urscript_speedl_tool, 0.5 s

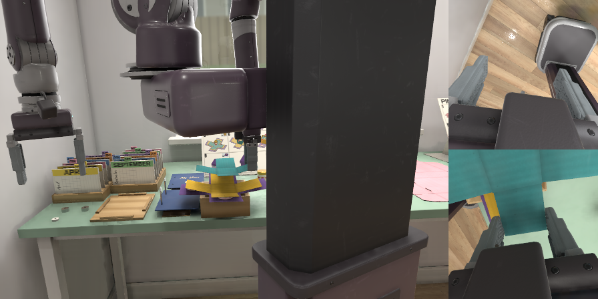R 72 249 860, 1 100 1, -5 -1 100, 59. L -346 169 561, 0 100 0, 90 0 44, 94. Base. Camera 375, -1 23 97, 100 3 0

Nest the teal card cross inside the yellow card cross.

speedl(in_tool([0.019, -0.039, 0.043, 0.00, 0.00, 0.00]), a=5) # right
rq_move(105) # right
speedl(in_tool([0.001, 0.000, 0.000, 0.00, 0.00, 0.00]), a=5) # left
rq_move(0) # left
set_base([0.000, 0.000, 0.000])
